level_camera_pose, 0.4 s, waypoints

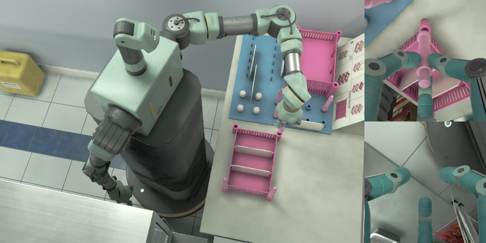R -452 1949 420, 1 100 8, 100 0 -1, 40, tips 0 -28 147, 24 14 147, -24 14 147. L 278 1380 576, 0 100 0, 93 0 -37, 11, tips 0 12 145, 12 -7 145, -12 -7 145. Base. Camera 2428, -8 92 39, 100 8 0
R387987355501600508600500499040t500500500i500500500m500500500 L569845394500600500593500463011t500500500i500500500m500500500 B500500500

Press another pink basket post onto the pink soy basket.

R387987355500600508600500499040 L569847394500600499593499463028t500472481i466520469m534520469
